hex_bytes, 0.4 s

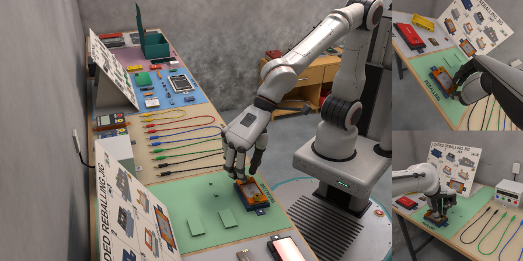R 122 663 825, -1 100 -1, -78 -1 -63, 25, tips 21 43 177, 34 90 178, 9 89 178, -14 57 94, -30 55 85. Base. Camera 721, -2 53 85, 100 4 0

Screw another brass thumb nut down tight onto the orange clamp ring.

7FD8068358048017E6D17800800800800800800800800800800800800800800800800800800
